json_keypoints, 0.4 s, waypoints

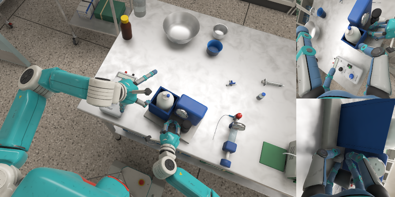R 458 -107 51, 91 14 -40, 39 -65 65, 21, tips 0 -26 123, 9 0 123, 0 9 123, -27 0 123. L 464 43 253, 50 -27 -82, -46 -89 0, 84, tips 0 49 123, 96 0 109, 0 -49 123, -96 0 109. Camera 201 -106 929, 35 15 -93, 38 -92 -1
{"right": {"points": [349.8, -123.5, 99.0, 450.4, -93.7, 37.3, 466.4, -120.7, 64.3], "thumb": [0.0, -26.4, 123.1], "index": [9.1, 0.0, 123.3], "middle": [0.0, 8.5, 123.4], "ring": [-26.6, 0.0, 122.8]}, "left": {"points": [403.8, 75.0, 351.9, 439.7, -3.1, 253.2, 488.2, 89.3, 252.9], "thumb": [0.0, 48.9, 123.0], "index": [96.1, 0.0, 108.7], "middle": [0.0, -48.9, 123.2], "ring": [-96.1, 0.0, 108.7]}}

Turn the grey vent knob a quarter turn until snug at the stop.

{"right": {"points": [354.6, -73.9, 98.1, 458.5, -91.0, 36.7, 460.9, -122.8, 64.1], "thumb": [0.0, -26.3, 123.0], "index": [8.8, 0.0, 123.2], "middle": [0.0, 8.6, 123.4], "ring": [-26.5, 0.0, 123.7]}, "left": {"points": [404.0, 75.4, 351.8, 439.8, -2.9, 253.1, 488.5, 89.9, 252.8], "thumb": [0.0, 48.7, 123.0], "index": [96.2, 0.0, 109.0], "middle": [0.0, -49.3, 123.1], "ring": [-96.2, 0.0, 108.9]}}
